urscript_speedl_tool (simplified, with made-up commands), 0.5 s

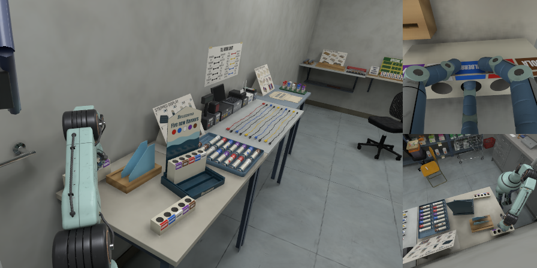R -436 763 1164, -12 99 7, -91 -8 -42, 21, tips 0 -22 147, 20 9 147, -10 6 149. Base. Camera 853, 4 41 91, 99 -11 0

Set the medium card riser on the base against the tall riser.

speedl(in_tool([-0.004, -0.088, -0.136, -0.03, -0.01, -0.14]), a=5)
rq_move(244)
set_thumb([0.000, 0.000, 0.000])
set_index([0.000, 0.000, 0.000])
set_middle([0.000, 0.000, 0.000])
set_base([0.000, 0.000, 0.000])
